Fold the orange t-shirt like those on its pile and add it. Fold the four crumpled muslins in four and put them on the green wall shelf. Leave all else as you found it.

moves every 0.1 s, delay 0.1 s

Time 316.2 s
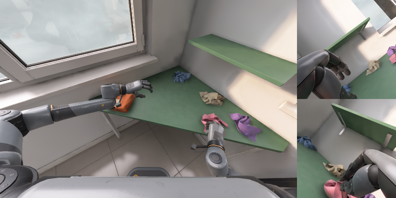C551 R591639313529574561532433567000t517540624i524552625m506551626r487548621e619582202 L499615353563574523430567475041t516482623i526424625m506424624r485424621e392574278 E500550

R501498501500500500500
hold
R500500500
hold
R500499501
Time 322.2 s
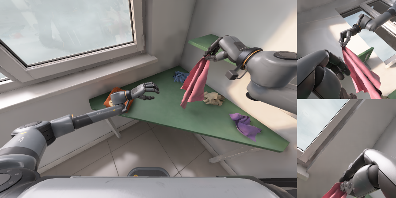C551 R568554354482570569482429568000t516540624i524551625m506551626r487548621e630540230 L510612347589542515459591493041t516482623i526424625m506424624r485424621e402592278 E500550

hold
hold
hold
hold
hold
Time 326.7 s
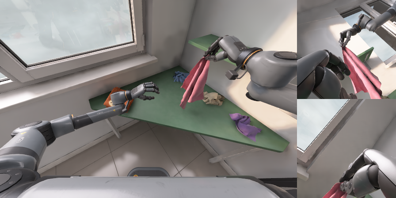C551 R568554354482570569482429568000t516540624i524551625m506551626r487548621e630540230 L510612347589542515459591493041t516482623i526424625m506424624r485424621e402592278 E500550

hold
L502500501498500500500t500499500i500501500m500501500r500502500
L505500503495500500500i500500501m500499500r500505500
L507500505492499499500t501492500i500504500m500502500
L509501506489499498500t500498500i500502500r500502500
L511501507487499498500t500496500i500504499r500501500
L513501508485498498500t501488497i499509498m500504499
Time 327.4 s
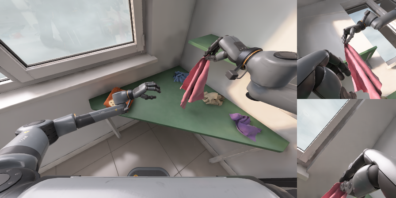C551 R568554354482570569482429568000t516540624i524551625m506551626r487548621e630540230 L514612349590542510461590480035t517478623i526427625m506426624r485428621e405593280 E500550

L513501509484498498500t500500501i500501500m500500501
L513501509484498497500t500494499i500503500m500502500
L513501509484498497500t499507501i500496501
L513501508483498498500
L512500509483498498500
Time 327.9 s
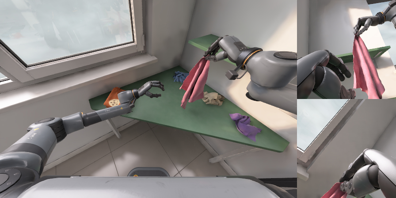C551 R568554354482570569482429568000t516540624i524551625m506551626r487548621e630540230 L521612354592538500466581453028t517474623i526430624m506428624r485428621e410594284 E500550

L513500509483498497500
L513501509483498497500
L513502508483498498500
L513501509483498498500
L513501509483498497500
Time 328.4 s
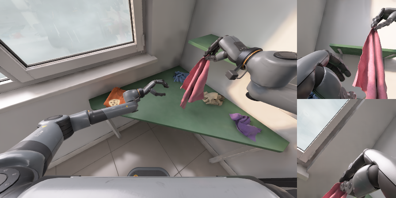C551 R568554354482570569482429568000t516540624i524551625m506551626r487548621e630540230 L528613358594532491472563428033t516478623i526429625m506428624r485428621e416595287 E500550

L513502509484498498500
L513501508483498498500
L513501508483498498500
L513502508484498497500
L512502509484498497500
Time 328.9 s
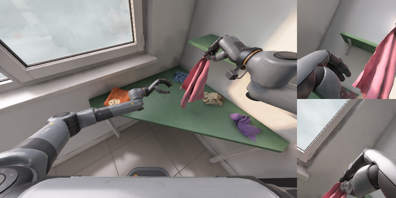C551 R568554354482570569482429568000t516540624i524551625m506551626r487548621e630540230 L535613363596523485477538411033t516478623i526429625m506428624r485428621e422595290 E500550

L513501509484498498500
L513501509484498498500
L513501508485498498500
L511501507486498498500
L510501506488498499500
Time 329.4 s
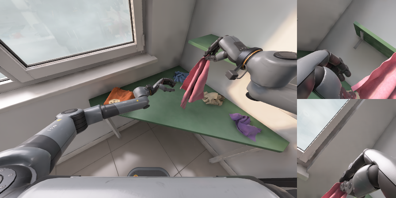C551 R568554354482570569482429568000t516540624i524551625m506551626r487548621e630540230 L542614368598513482481512403033t516478623i526429625m506428624r485428621e428594294 E500550

L507500505492499499500
L505500504494499499500
hold
L500500500499500500500
hold
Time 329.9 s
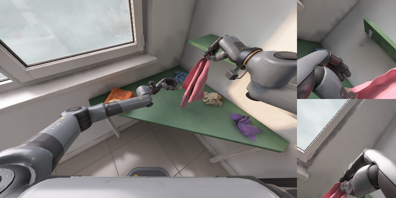C551 R568554354482570569482429568000t516540624i524551625m506551626r487548621e630540230 L545614370598509483483500402033t516478623i526429625m506428624r485428621e430593295 E500550

hold
L503500500
L507500499
L511500498
L514501498
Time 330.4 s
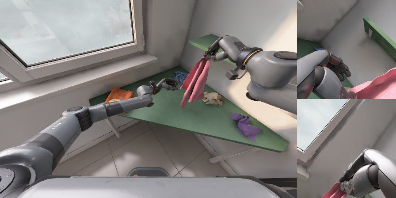C551 R568554354482570569482429568000t516540624i524551625m506551626r487548621e630540230 L547614369598509482482500402033t516478623i526429625m506428624r485428621e433594295 E500550

L517501498
L518501497
L517501497501500500500
L515500498
L512500498
